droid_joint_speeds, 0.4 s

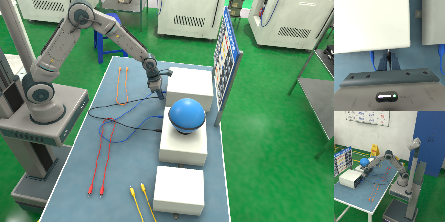R joints -41 34 -18 104 6 26 17, 578 239 53, 32 3 -95, 10 -100 0, 11. Torso joints 443. Base. Camera 714 -714 904, -7 71 -71, 98 18 7

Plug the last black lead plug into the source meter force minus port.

[0.03, 0.07, -0.01, -0.13, 0.00, 0.07, 0.00, 1.00, 0.000, -0.001, 0.000, 0.001]
